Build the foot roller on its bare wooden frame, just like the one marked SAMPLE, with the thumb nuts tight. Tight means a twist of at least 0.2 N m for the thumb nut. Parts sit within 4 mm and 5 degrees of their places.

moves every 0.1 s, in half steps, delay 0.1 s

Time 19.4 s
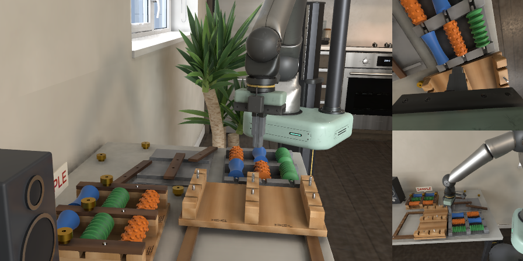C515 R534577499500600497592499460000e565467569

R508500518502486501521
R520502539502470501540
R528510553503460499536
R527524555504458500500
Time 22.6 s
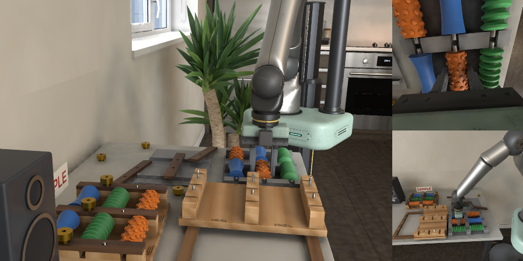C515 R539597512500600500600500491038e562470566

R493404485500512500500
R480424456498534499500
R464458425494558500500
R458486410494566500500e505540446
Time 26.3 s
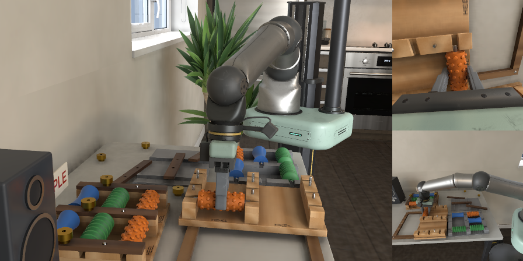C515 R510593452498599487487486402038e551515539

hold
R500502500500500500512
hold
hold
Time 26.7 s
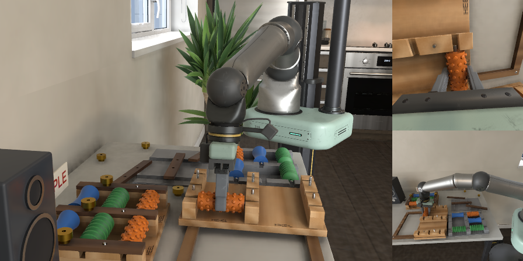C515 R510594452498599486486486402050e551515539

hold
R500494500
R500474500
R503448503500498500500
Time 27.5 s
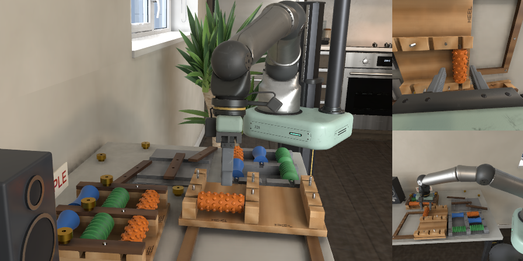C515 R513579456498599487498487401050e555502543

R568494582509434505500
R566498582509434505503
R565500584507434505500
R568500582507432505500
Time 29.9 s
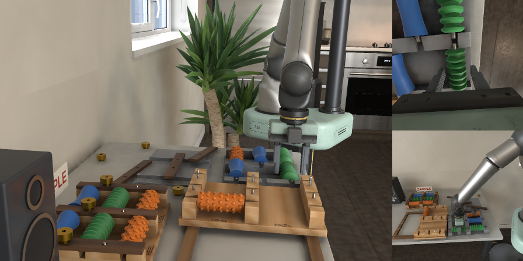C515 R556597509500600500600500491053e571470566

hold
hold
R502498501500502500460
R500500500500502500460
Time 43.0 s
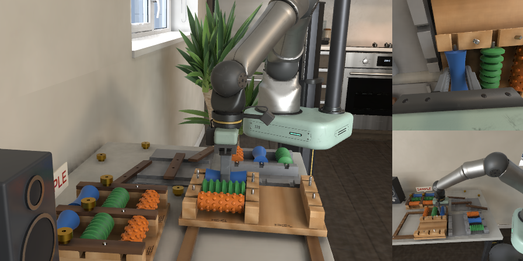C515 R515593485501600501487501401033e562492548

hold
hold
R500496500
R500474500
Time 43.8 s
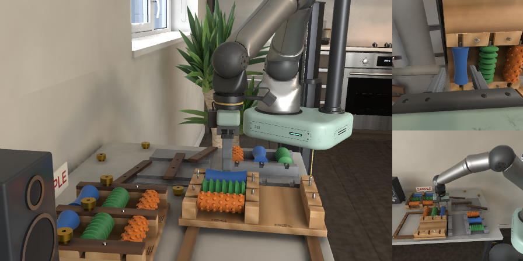C515 R515582488501600501495501400050e563486552

R515478576500440500500
R517494581500436500500e503446556
R516498583500434500503e500450558
R518500583500434500500e496452558
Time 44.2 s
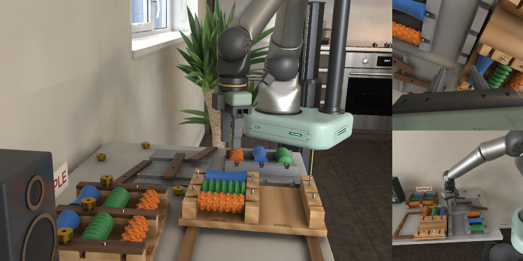C515 R519577504500600500540500409050e564471564

R516500583500434500500
R517500581500434500500
R516500583502434501500
R516500583502434501500
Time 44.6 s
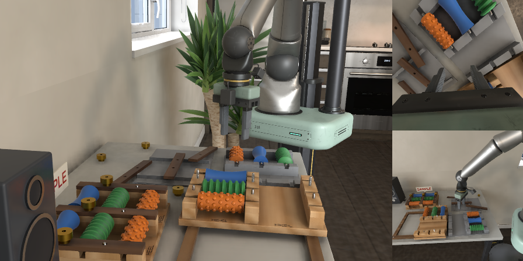C515 R522577523500600499580500441053e563461578

R517506581500436500500
R516524572500444500500
R513540558502454501500
R505548532503474499500
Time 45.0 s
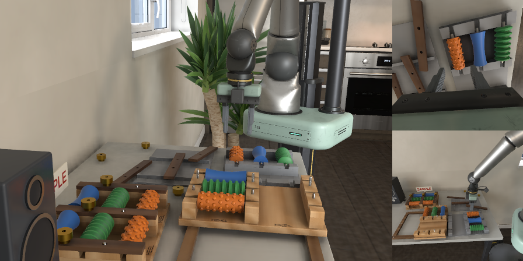C515 R526580540500600499599500483053e561455591

R500544511501492498500
R500526500
R500508500
hold
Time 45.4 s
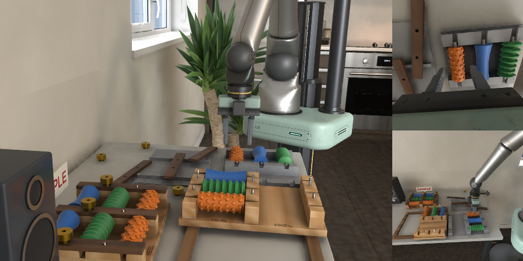C515 R526588543500600500600500491053e558457587

hold
R501514498
R501530498
R498536499
R498534499499500502500
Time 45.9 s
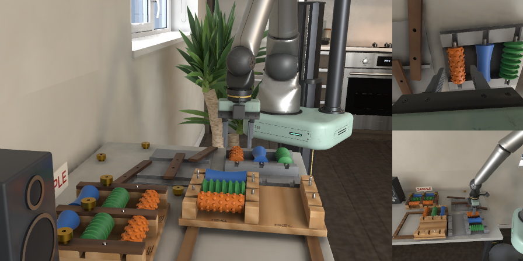C515 R526591543500600500600500491053e557458584

R500534500
R500530500
R498516499
R500504500
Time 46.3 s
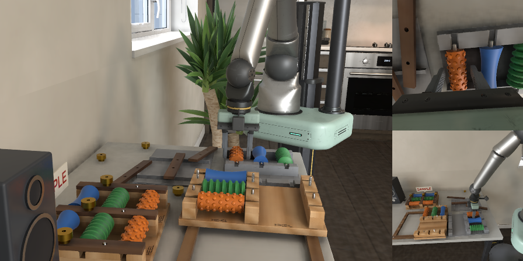C515 R526599543500600500600500491053e554462579

hold
R500500500500500500460
R500500500500500500460
R500500500500500500460
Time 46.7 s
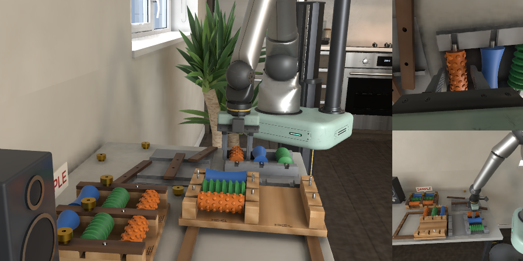C515 R526599542500600500600500491052e554462578

R500500500500500500490
R500500500500500500490
R500500500500500500490
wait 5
R500472500
R500442500
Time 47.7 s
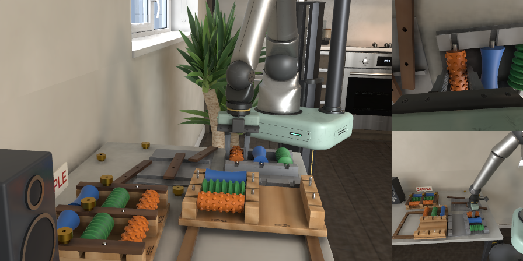C515 R526599543500600500600500491038e554462578

R502416494500498500500
R501404479500492500500
R509424441498472499500
R514458403497454501500e509512476
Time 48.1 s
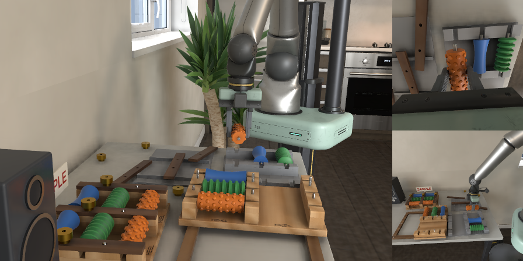C515 R526580539499600499600500496038e559455590

R516484380497446503500
R520496377495444502500
R517500378495442502500
R518500377495442502500
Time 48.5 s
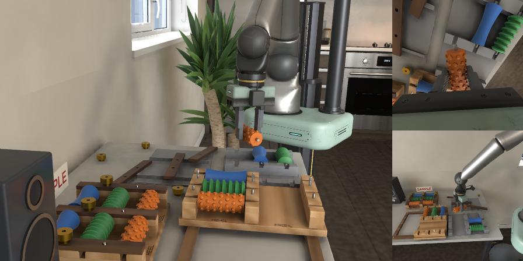C515 R531577509499600496590502543038e559462577

R518500377494444504500
R518500377494444504500
R520500377494442504500
R518500377494442504500
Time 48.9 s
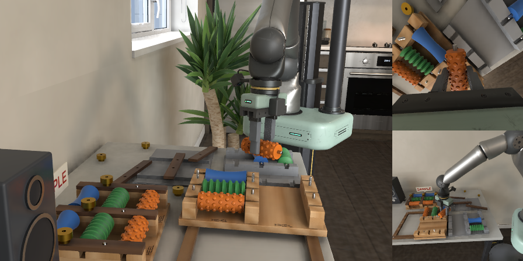C515 R535576485499600493567506574038e557471567

R518500377493442506500
R517504378493444506500
R517514391496450505500
R513530407496458505500
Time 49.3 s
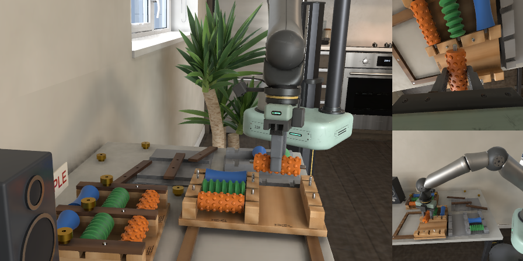C515 R539578456499599489525511596038e553494548

R507540445497474503500
R502542482497492501500
R499526497
hold
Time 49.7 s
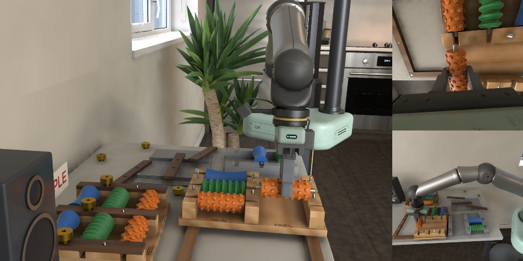C515 R540585448499599488513512598038e553504542

hold
hold
R500500500
R500504500
R498508499
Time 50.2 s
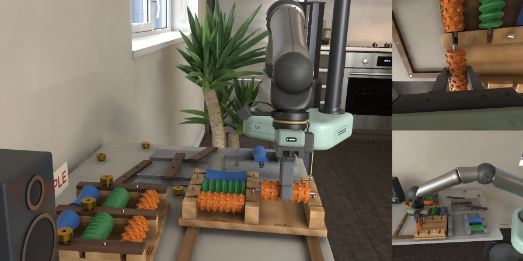C515 R540586448498599488513512598038e553504542

R498510499
R498510499
R500510500
R500510500
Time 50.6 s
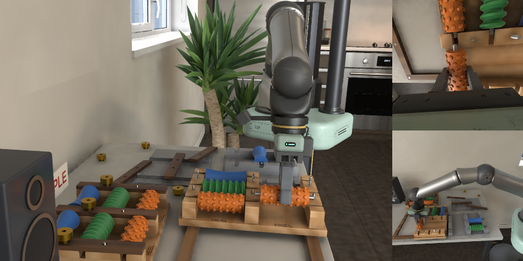C515 R540588448498599488513512598038e553505542

R500510500
R500510500
R500510500
R500510500
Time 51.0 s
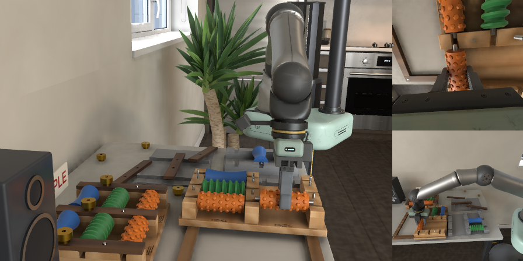C515 R540591448498599488513512598038e553507541

R500510500
R500510500
R500508500
R500508500
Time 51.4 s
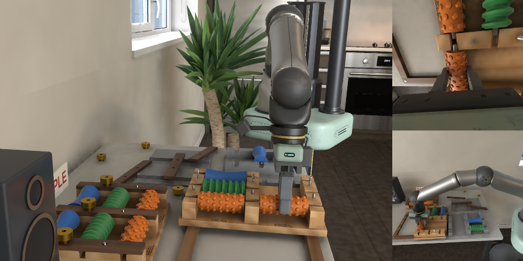C515 R540593448498599488513512598038e553507541

hold
hold
R502504501500498500512
hold
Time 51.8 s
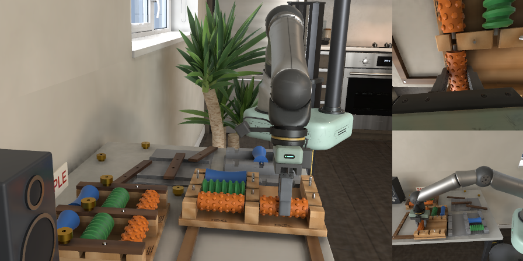C515 R540594448499599487513513598050e553508541

R500502500
hold
R500494500
R500474500
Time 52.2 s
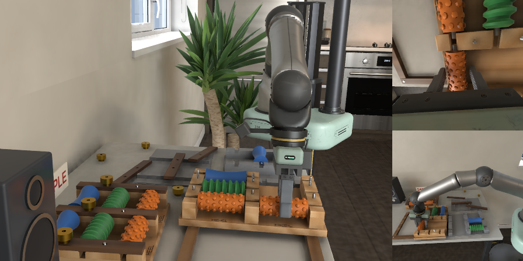C515 R540594448499599488513513598050e553508541

R500450504500502500500e510474508
R504430518500510500500
R509424540501520498500
R514446573502536494500
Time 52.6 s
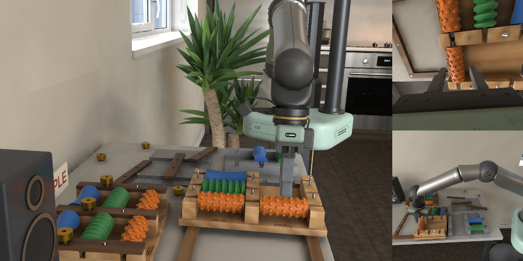C515 R541582451498599487518513598050e554501544

R522478602505548493500
R526492614505554493500
R524498615505556493500
R523500617507556494500
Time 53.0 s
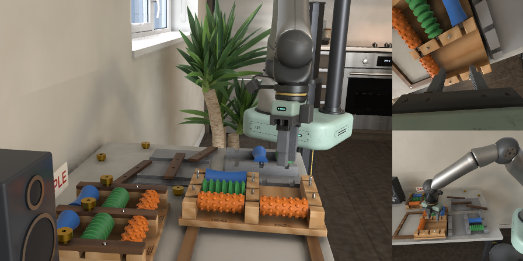C515 R546576474499599490553509584050e559480557

R524500615506556496503
R524500615506556496500
R524500615506556496500
R526502616506556496500e532456565
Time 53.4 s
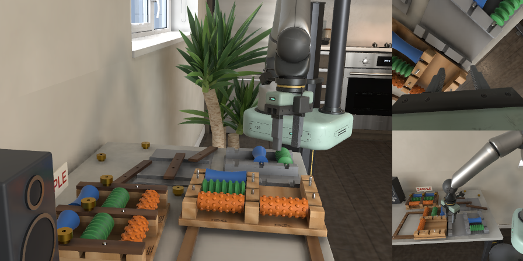C515 R551577503499600494587504549053e566462576

R526500616506556496500
R524500615507556498500
R523504611507554498500
R521524595505546498500
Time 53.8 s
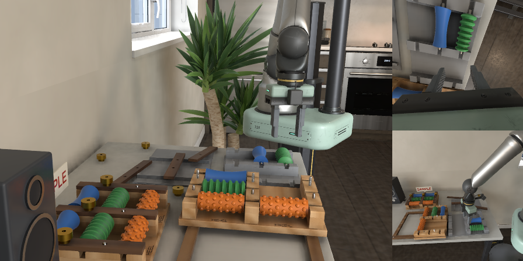C515 R556577526499600498599501513053e570456588

R515542574504536500500
R508548541503520499500
R503542514
R500526500
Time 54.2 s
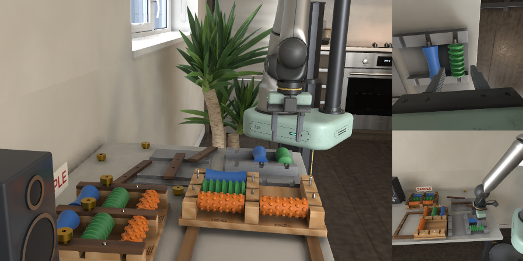C515 R559585539500600499600500491053e572454593

R501508498502500501500
hold
hold
R497516503
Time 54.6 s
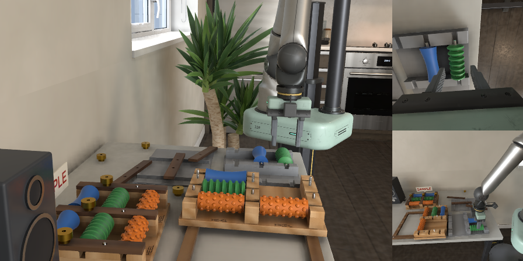C515 R559587539500600500600500491053e572455590

R496532505498502499500
R499538502
R500536500
R500534500
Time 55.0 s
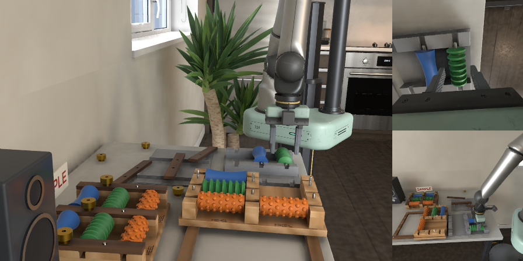C515 R558594539500600500600500490053e571457585

R500530500
R500518500
hold
hold
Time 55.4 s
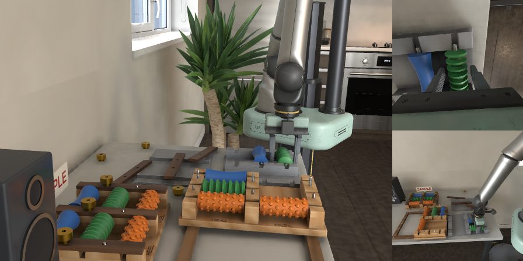C515 R558600539500600500600500490053e570460579

R500500500500500500460
R500500500500500500460
R500500500500500500461
hold
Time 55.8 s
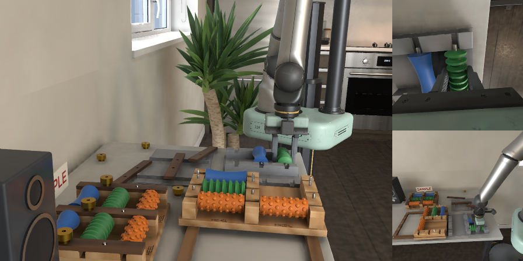C515 R558600539500600500600500490038e570460579

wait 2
R500472500
R500440500
R500414494500504500500
R497404480502512501500
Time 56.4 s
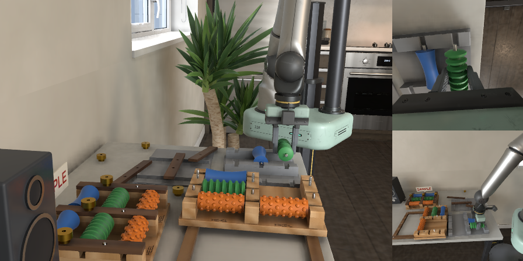C515 R558591539500600499599500490038e571457585

R488426445502534501500
R479458407500556500500
R475484389500568500500e520534428
R475496389500570500500
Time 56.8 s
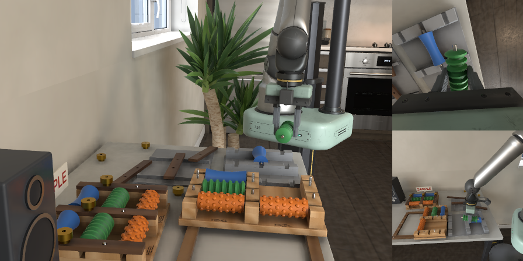C515 R554576521500600500588500452038e574457585

R477502387500568500500
R475502389500568500500
R477500389499570502500
R477500389499570502500
